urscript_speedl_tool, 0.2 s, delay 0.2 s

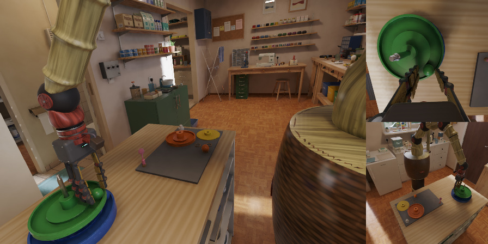R -294 350 409, 1 100 0, 38 -1 92, 48. Base. Camera 458, -4 37 93, 100 10 0

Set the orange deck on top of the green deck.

speedl(in_tool([-0.025, 0.230, -0.064, 0.00, 0.00, 0.00]), a=5)
rq_move(163)
set_base([0.000, 0.000, 0.00])
